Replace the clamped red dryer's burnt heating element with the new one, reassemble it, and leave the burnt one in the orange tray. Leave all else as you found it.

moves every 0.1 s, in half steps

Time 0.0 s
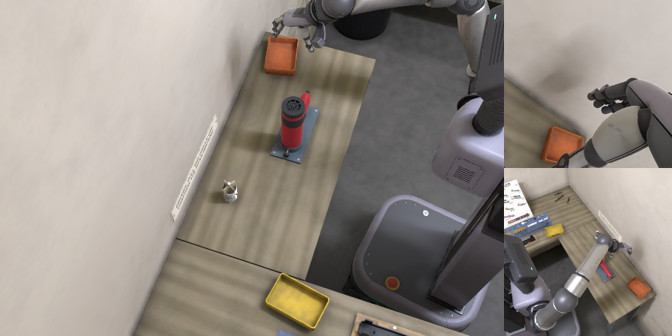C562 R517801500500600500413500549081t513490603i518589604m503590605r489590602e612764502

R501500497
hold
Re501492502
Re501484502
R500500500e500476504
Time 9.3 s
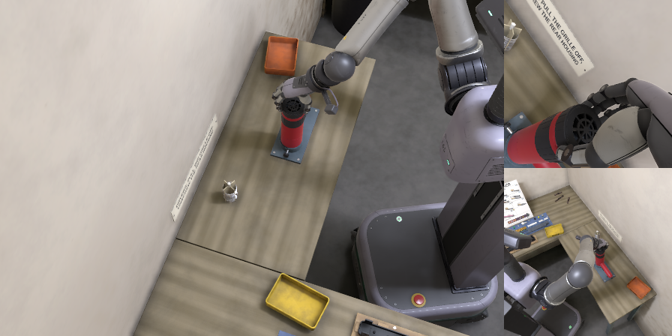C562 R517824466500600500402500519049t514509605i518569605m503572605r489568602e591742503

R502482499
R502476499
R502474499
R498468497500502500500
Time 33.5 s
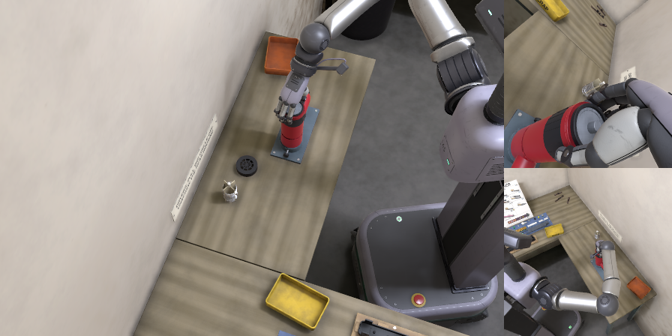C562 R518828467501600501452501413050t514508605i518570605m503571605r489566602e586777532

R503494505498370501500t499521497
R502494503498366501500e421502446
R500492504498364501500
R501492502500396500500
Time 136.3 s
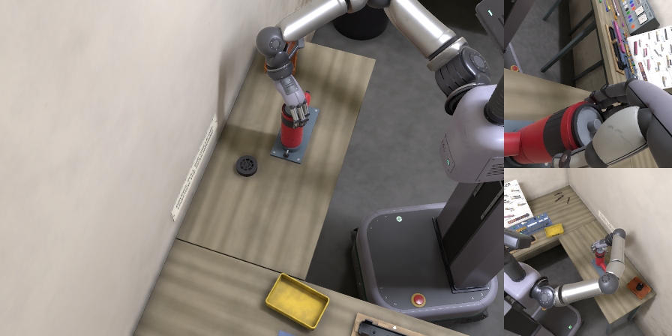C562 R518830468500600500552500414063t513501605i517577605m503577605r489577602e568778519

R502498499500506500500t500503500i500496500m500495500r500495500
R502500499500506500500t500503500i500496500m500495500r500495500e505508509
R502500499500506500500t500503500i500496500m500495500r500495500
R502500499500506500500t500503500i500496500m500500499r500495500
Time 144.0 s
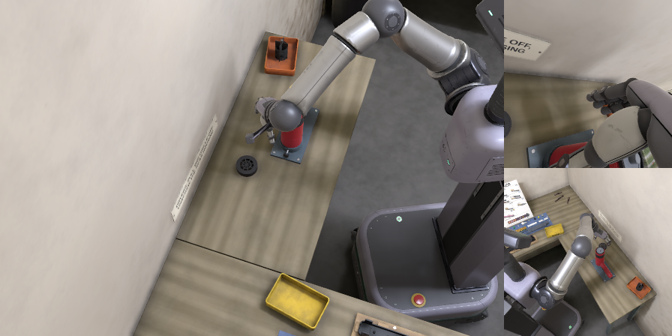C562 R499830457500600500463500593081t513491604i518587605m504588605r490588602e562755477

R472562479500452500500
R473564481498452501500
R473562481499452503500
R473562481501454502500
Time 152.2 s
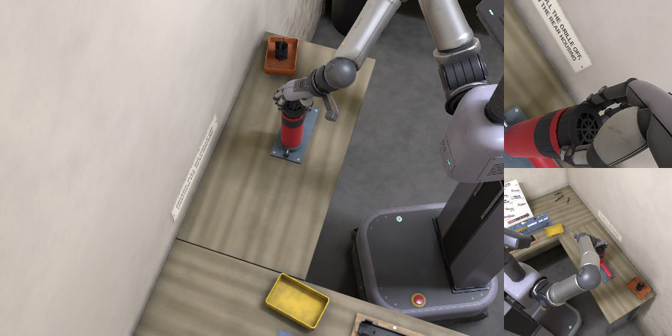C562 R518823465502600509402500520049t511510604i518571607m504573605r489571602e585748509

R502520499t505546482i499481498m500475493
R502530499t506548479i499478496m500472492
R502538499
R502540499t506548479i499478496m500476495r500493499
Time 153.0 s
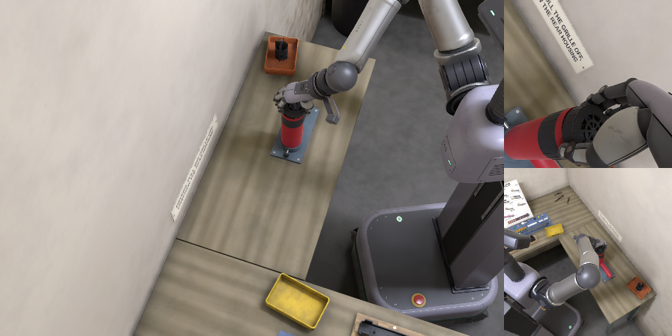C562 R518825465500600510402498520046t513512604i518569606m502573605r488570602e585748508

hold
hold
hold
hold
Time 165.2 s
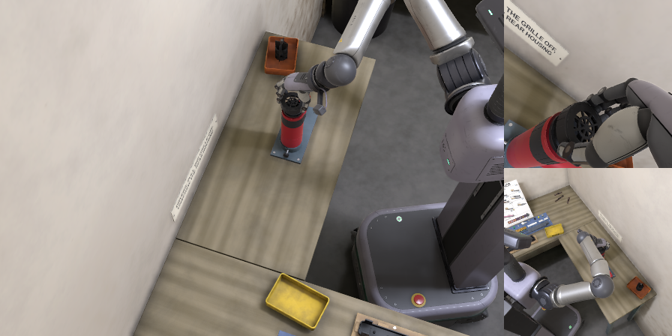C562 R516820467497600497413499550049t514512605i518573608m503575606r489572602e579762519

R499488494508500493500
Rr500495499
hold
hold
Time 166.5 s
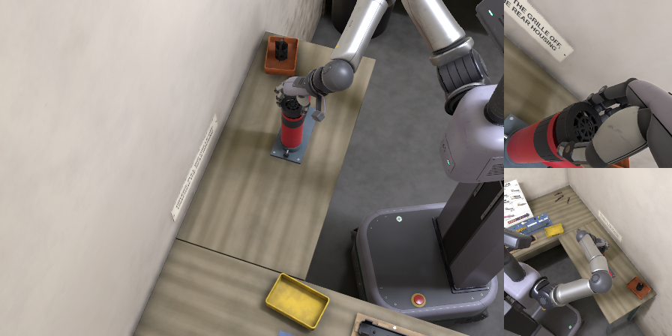C562 R517822466500600500412500547049t514512605i518573607m503575605r490571602e578761517

R504502495500482500500
R504502495500484500500
R505502497500482500500
R506500499500482500500
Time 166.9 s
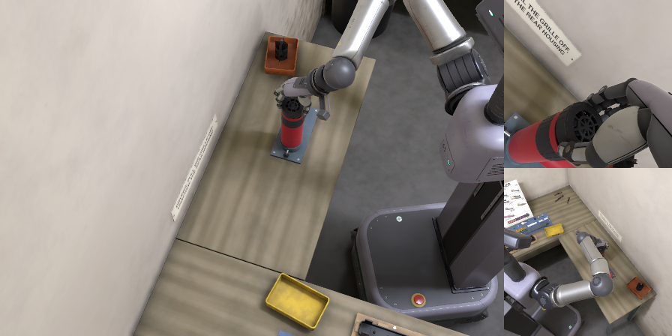C562 R517823465500600500408500538049t514512605i518573607m503575605r490571602e579762519

R507500500500482500500t498531491r500495500
R503500501500484500500
R501500502500484500500e508518518
R500500500500482500500
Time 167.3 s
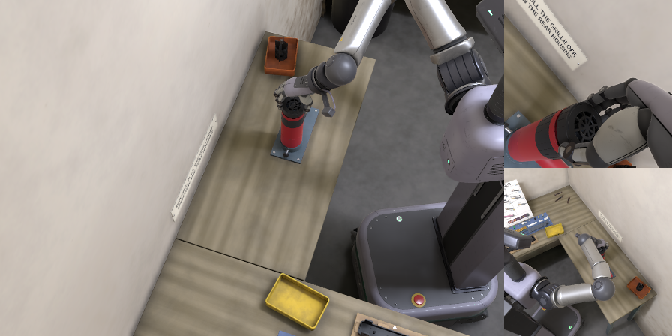C562 R518823466500600500404500528049t513512605i518573607m503575605r489571602e581764522

R501502497500484500500
R501502497500488500500
R502502496
hold
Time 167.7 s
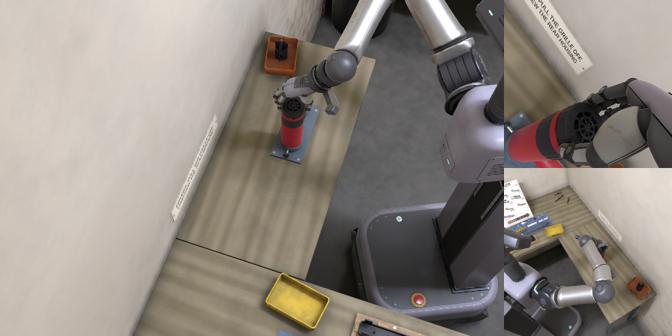C562 R518824466500600500402500521049t513512605i518573607m503575605r489571602e582766524

R501500497
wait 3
R501510497t501537487i499485499m501478495
R501520497t503544481i499479498m501476494r501494499
R502530499t503545480i499478498
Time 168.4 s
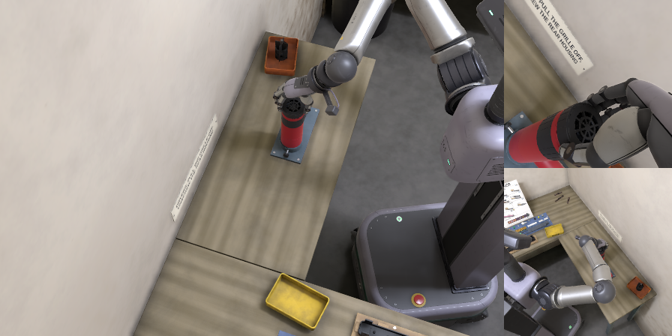C562 R518824466499600500402499521049t513512604i518573607m503574605r489571602e581766524

R502538499t503545480
R502538499t505546480m501479496
hold
R500518500
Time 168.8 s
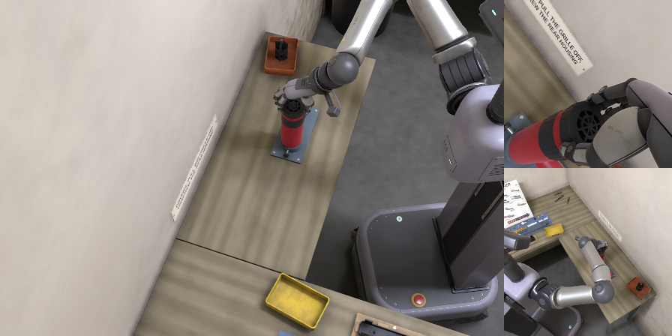C562 R518825466497600500402498521048t513513604i518573607m503575605r489572602e581766524

R500502500
R499500498
hold
R501502497
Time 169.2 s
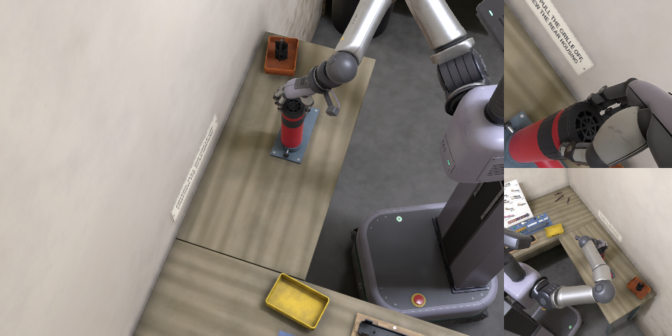C562 R518824466499600500402499520049t513513604i518573607m503575605r489571602e582766524

hold
hold
R501498497
R501496497
hold
R501496497
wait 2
R501496497500498500500t502525494i499489500m500489499r500496500
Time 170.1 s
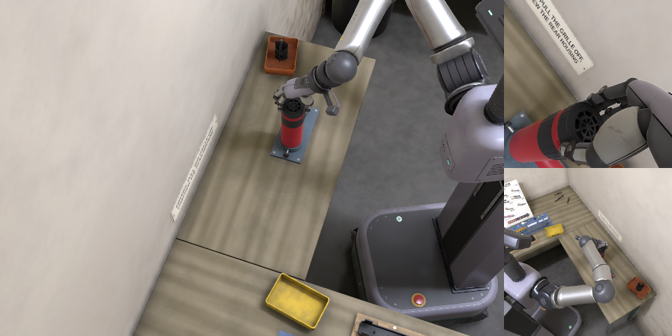C562 R518824466500600500402500520049t513513604i518573607m503575605r489571602e582766524

R501496497500496500500t500501500i500500501m500499500r500500501
Rt500499500i500501500m500501500r500502500
R501494497500496500500t500498500i500502500m500503500r500503500
R501480497500496500500t500498500i500503500m500504500r500504499
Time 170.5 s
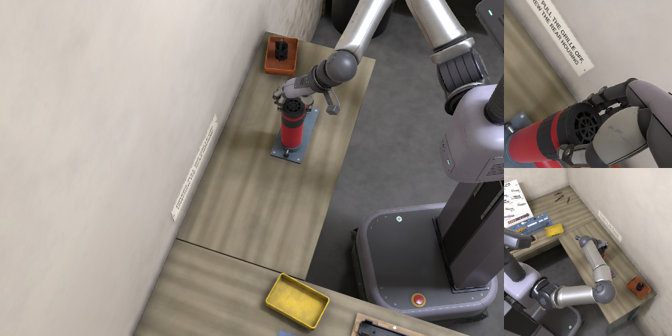C562 R518824466500600500402500518054t513510604i518575607m503577605r489573602e582766524

R502464499t500491499i500507499m500507500r500507500e507500505
R509442499t500480499i500509498m501511500r500513500e515494505
R518424499t500481499i500508498e521488504
R531418501i500507498r501508500e529486506
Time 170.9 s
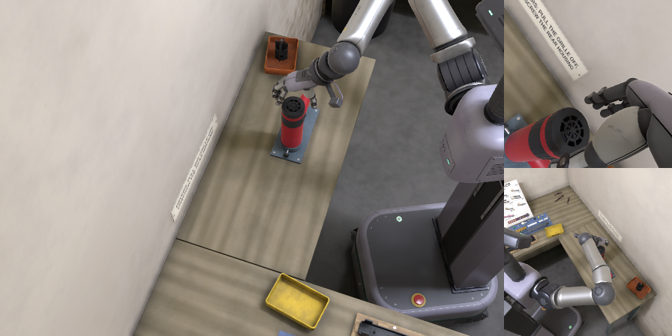C562 R519815466499600500401500517081t513492604i518584606m503588605r489586602e584765525

R541420499t500497499i500505498r501505500e528496512
R542438501e518508515
R535456501r500501500e511508512
R521476500e507504508
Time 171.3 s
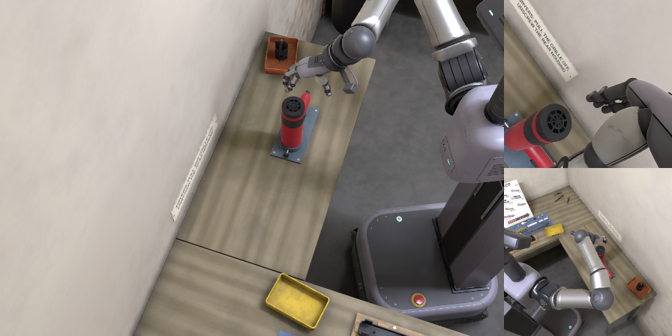C562 R525804466499600499402499517081t513489603i518586605m504589605r490591602e588765527

Re504500502
hold
hold
hold
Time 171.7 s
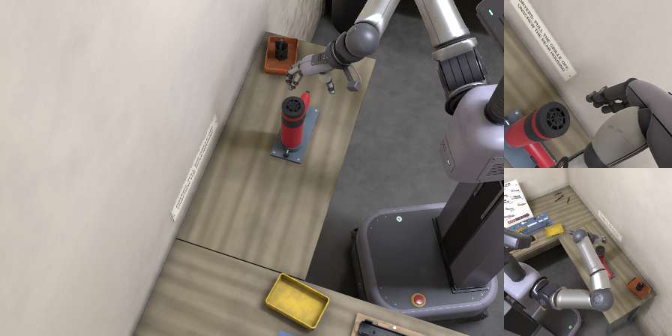C562 R526802466499600500401500517081t513489603i518585605m504589605r490590602e589765528

hold
hold
hold
hold
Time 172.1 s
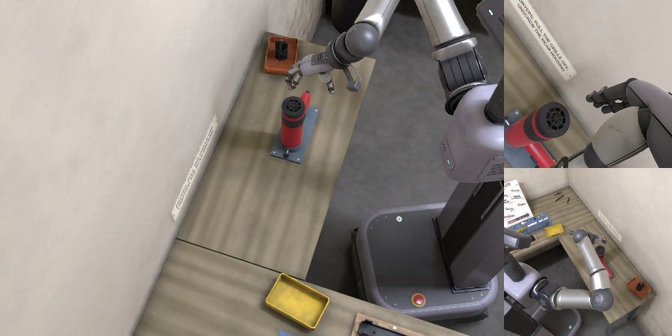C562 R526802466500600500401500517081t513489603i518585605m504589605r490590602e589765528

hold
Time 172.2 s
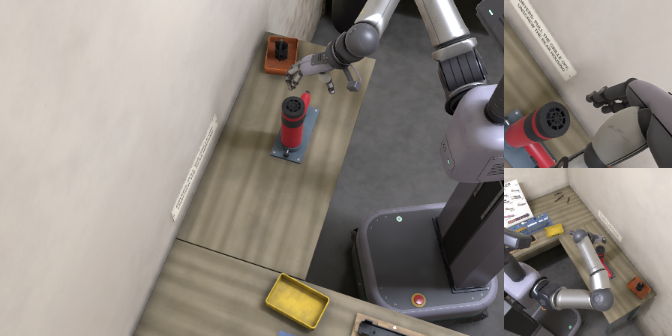C562 R526802466500600500401500517081t513489603i518585605m504589605r490590602e589765528

hold
hold
hold
hold
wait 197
done
